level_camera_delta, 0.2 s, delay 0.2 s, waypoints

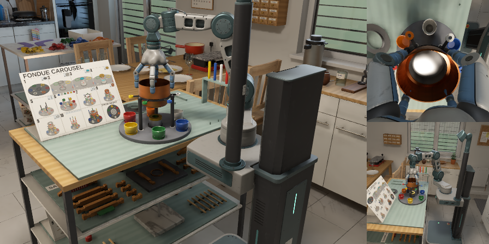R -121 451 1496, 0 100 0, -2 0 -100, 129, tips 0 -74 157, 75 0 158, 0 75 158, -75 0 158. Base. Camera 673, 0 39 92, 100 -1 0

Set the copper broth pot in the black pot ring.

R500501500500499500502t500498500i502500500m500502500r498500500 B500500499
